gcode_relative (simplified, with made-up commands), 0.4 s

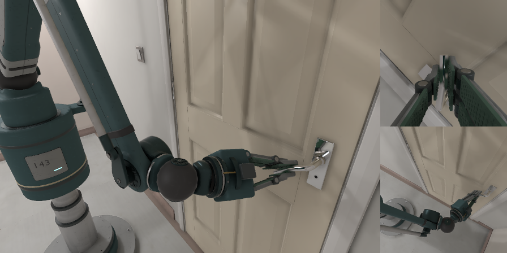R 806 560 917, 17 95 -25, -64 30 70, 13. Camera 1071 116 1289, -76 47 -45, 54 84 -5

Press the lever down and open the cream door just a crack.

G91 G1 X-3.2 Y-36.5 Z1.9 A0.0 B2.2 C-3.8 S0.0
